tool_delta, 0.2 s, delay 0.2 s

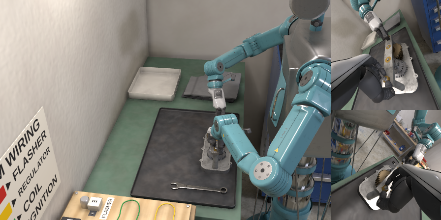R 205 982 1389, 0 100 1, 4 1 -100, 10, tips 18 29 106, 18 64 108, 6 44 72. L 170 982 1184, 2 100 -1, 30 -1 -95, 10, tips 18 -29 106, 17 -65 108, 6 -44 73. Base. Camera 1089, -1 56 83, 100 3 0

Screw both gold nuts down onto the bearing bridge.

R502501500500499390499t499500500i500500500m500500501 L498501500501500390501t500500501i500500500m500500501 B500500500
